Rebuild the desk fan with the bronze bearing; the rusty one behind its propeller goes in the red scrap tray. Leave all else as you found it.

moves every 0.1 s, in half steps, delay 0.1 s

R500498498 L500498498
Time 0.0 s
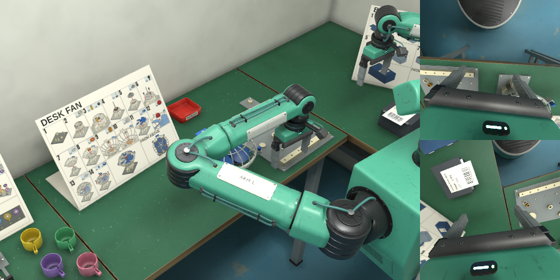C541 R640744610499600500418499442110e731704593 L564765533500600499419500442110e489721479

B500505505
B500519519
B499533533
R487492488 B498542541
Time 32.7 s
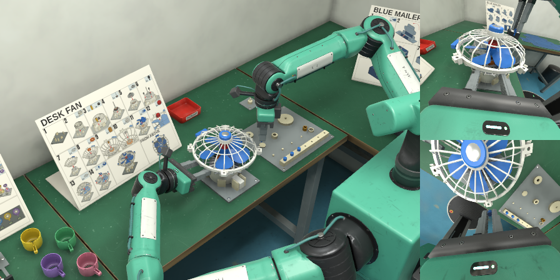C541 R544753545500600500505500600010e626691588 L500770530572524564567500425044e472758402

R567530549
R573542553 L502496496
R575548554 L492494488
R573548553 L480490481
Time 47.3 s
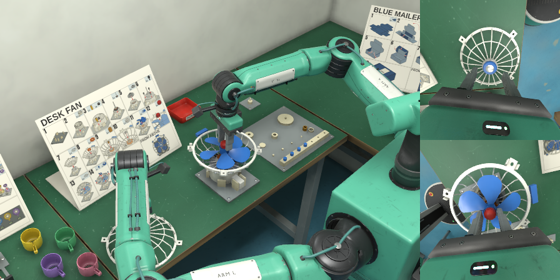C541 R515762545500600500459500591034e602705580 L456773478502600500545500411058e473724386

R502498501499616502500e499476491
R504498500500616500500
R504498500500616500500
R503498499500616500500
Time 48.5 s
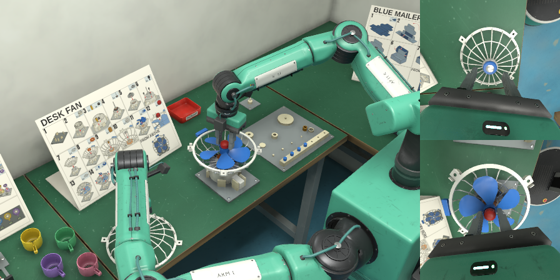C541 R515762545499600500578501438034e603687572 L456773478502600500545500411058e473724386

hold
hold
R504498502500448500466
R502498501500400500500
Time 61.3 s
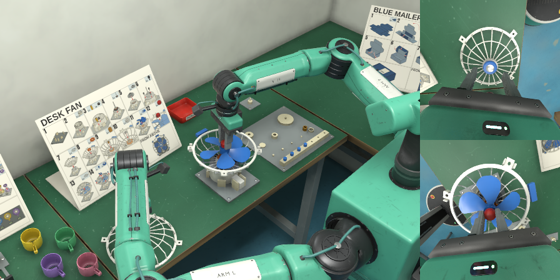C541 R515762545499600500443499582025e602707581 L456773478502600500545500411058e473724385

R502496501500384500500
R504496500500384500500
R504498500502384501500
R503498499502382501500
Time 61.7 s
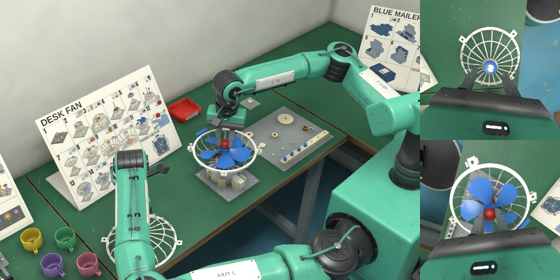C541 R515762545499600500400499508025e601710582 L456773478502600500545500411058e473724385

R502496501501382498500
R502496501501382498500
R504496500502382501500e494506498
R504496500502384501500
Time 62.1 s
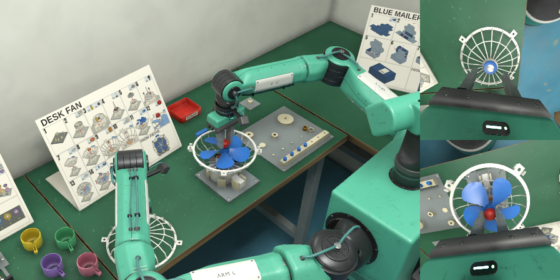C541 R515762545500600500432499427025e601714582 L456773478502600500545500411058e473724385

R504496502502392501500
R504498502500432500500
R504498502500484500510
R503496499501546498509
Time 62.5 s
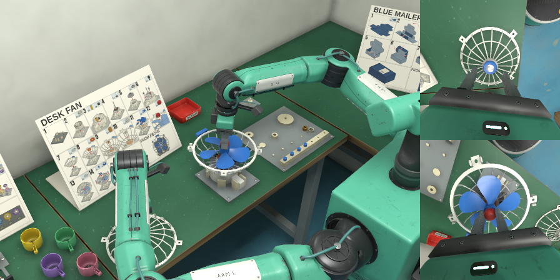C541 R515762545499600499488499401029e601716583 L456773478502600500545500411058e473724385

R503498499501594498500
R503498499500614500500
R504498500500618500500
R504498500500616500500e500482496
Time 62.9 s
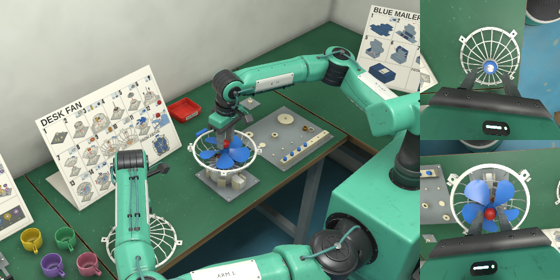C541 R515761545500600500427500432034e601714582 L456773478502600500545500411058e473725386

R503500499500616500500
R502498501500616500500
R502498501500616500500
R503498499500616500500
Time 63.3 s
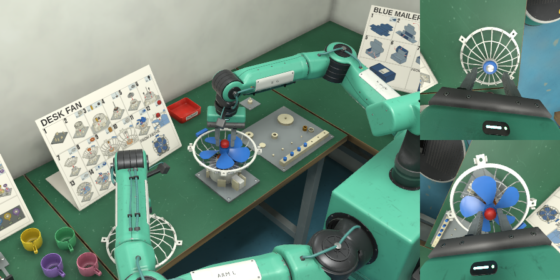C541 R515762545500600500401500514034e601711582 L456773478502600500545500411058e473724386

R503498499500618500500
R503498499499618502500e502478494
R504498500499616502500
R504496502500616500500
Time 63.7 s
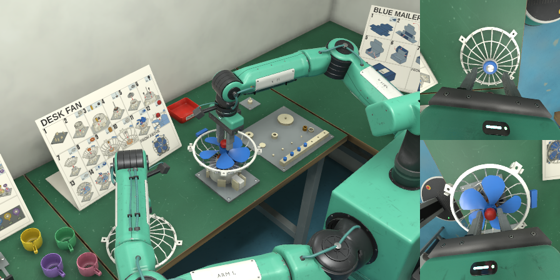C541 R515762545499600500450500586034e601707581 L456773478502600500545500411058e473724386

R504498502500618500500
R502498501500616500500
R503498499500616500500
R503498499500616500500e498474488
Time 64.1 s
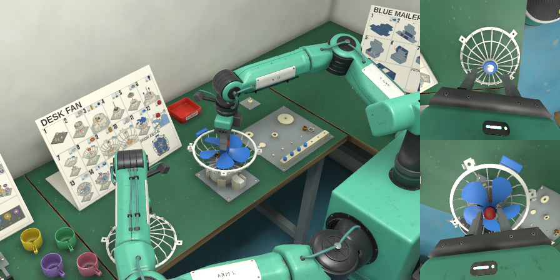C541 R515762545499600500536500593034e602702580 L456773478502600500545500411058e473725386

R503498499500616500500
R504498500500616500500
R503498499500618500500
R503498499500616500500
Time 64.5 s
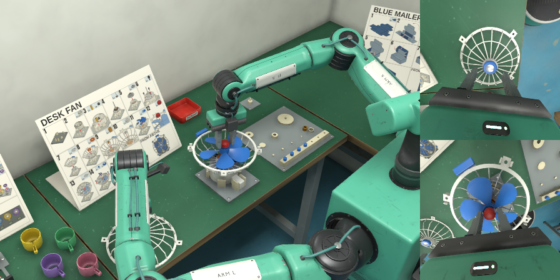C541 R515762545499600500595501531034e603696577 L456773478501600500545500411058e473724386

R503498499500618500500
R504498500500616500500e497470480
R504498502500608500500
R502498501500568500500
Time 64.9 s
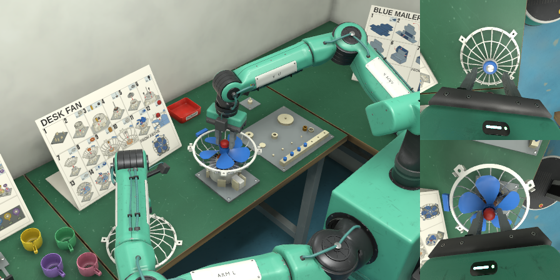C541 R515762545499600500584501445034e603690574 L456773478502600500545500411058e473724386

hold
hold
hold
R504496500500450500466 L503498499501500503500
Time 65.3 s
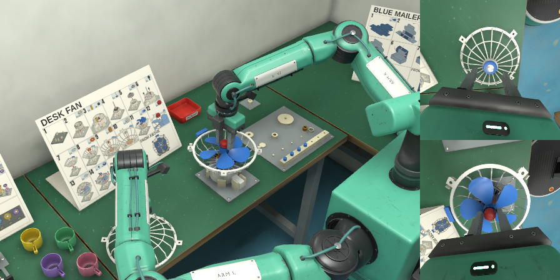C541 R515762545500600500571501430034e603687572 L456773478502600500545500411058e473724386

R504496500500400500500
R504498500500384500500
R502500501500384500500
R503500499500382500500
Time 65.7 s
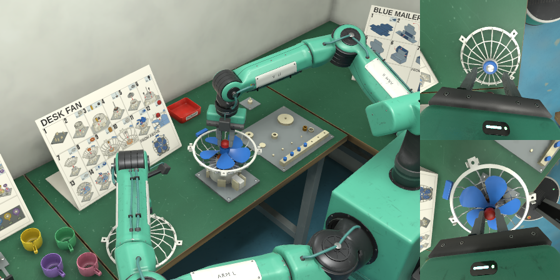C541 R515761545500600500600500493024e603692575 L456773478500600501545501411058e473725385

R503500499500382500500
R503500499499382502500e495528511
R503498499497384501500
R503498499498384499500
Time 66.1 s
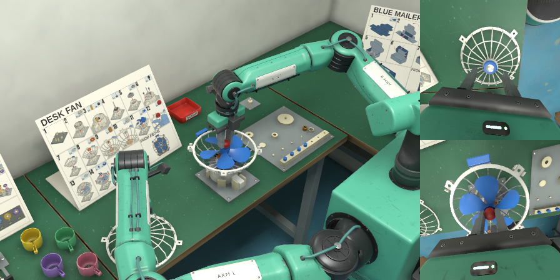C541 R515761545499600501568500574024e602698578 L456773478500600501545501411058e473724385

R503498499500384500500
R504498500500382500500
R504498500500382500500
R504498500498384499500e498522506
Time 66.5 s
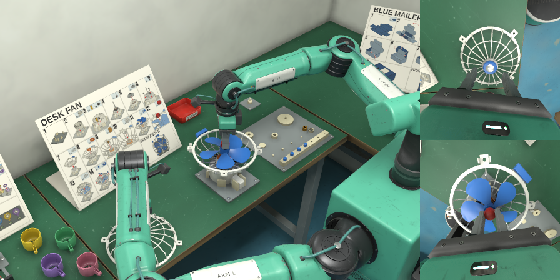C541 R515761545499600501485499599024e602704580 L456773477501600501545501411058e473724385

R504498500498384499500
R503498499500382500500
R503498499500382500500
R503498499501384498500
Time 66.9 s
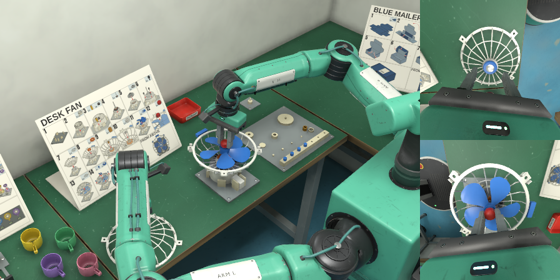C541 R515761545499600500413499550024e602708582 L456773477501600501545501411058e473724385

R504498500501384498500e494514500
R504498500501382498500
R504498502501384498500
R504498502501384498500
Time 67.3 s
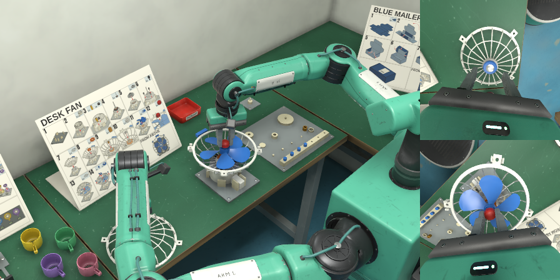C541 R515761545499600500407499463024e601712582 L456773477501600501545501411058e473724385

R503498499500382500500
R503498499500382500500
R502498501500392500500
R503494499500434500500
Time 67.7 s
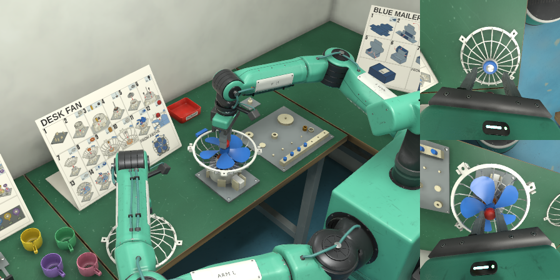C541 R515761545500600500470500405024e600716583 L456773477501600501545501411058e473724385

R504492500
R504494500502496501500
hold
R502498501
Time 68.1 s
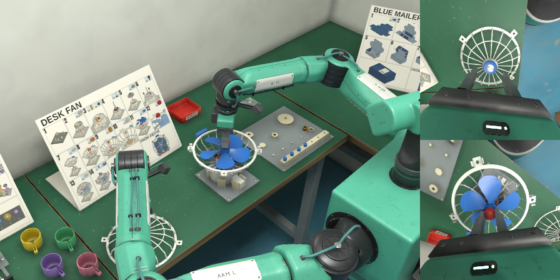C541 R515760545500600500489500401024e600716583 L456773477501600501545501411058e473724385

hold
hold
R503482499 L514492512
R506468502500502500500 L529486529500500500484
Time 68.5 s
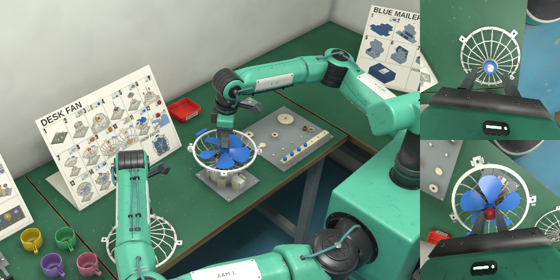C541 R515760545500600501489500401024e600716582 L456773478501600501545501411058e473724385

R518464518500506500500e515480506 L547478549e489482547
R532470539500510500500e534482518 L560474565e487476564
R547486560499516502500 L569468575
R558504575498522499500 L571470574
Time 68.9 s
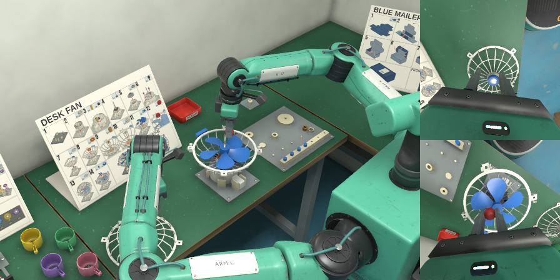C541 R520754551499600501483501401024e604712584 L467769490500600501545500411042e471721394

R563514579498522499500 L571470574
R560518576500522500500 L570470573500498500500e497472583
R558528575500522500500 L569470575
R557542573501520498500 L569472575500500500500
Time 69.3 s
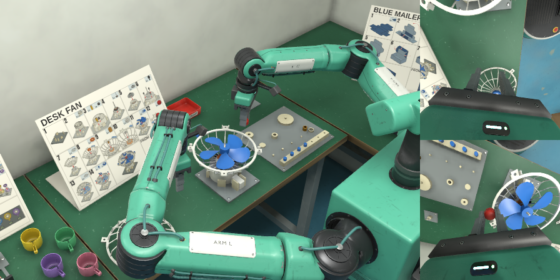C541 R532757568499600500466499406024e620715593 L482762506500600500546500411042e469716411

R552558564501518498500 L571474576
R544568557500516500500 L571476576
R540574551500514500500 L571478576e520476590
R539576548500514500500 L569480575
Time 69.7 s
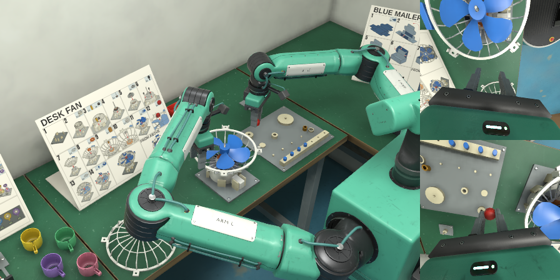C541 R543771582500600500454500411024e633722599 L497757523500600500546499411042e471711431

R535576542502514501500e535534510 L571484576
R529574535502510501500e527532507 L570494573
R520560521500506500500e514526503 L556508559
R510544508 L541522543
